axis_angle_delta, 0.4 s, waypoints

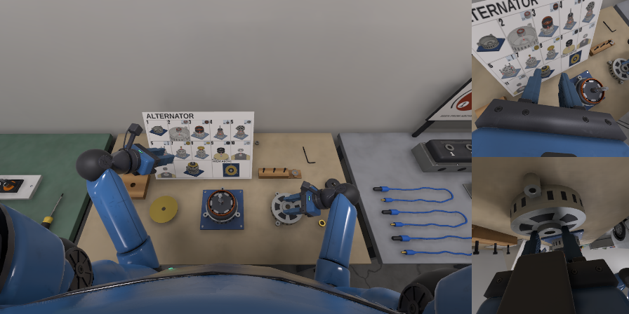R 397 -174 50, 5 67 -74, -100 8 0, 41. L 456 263 265, 60 -38 -71, -53 -85 0, 34. Base. Camera 99 5 848, 53 4 -84, 8 -100 0

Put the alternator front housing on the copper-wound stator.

right position: -0.1 2.1 5.4; rotation: -0.04 0.03 -1.00 3.4; gripper: 3.1
left position: 0.0 0.0 0.0
base: 0.0 0.0 0.0
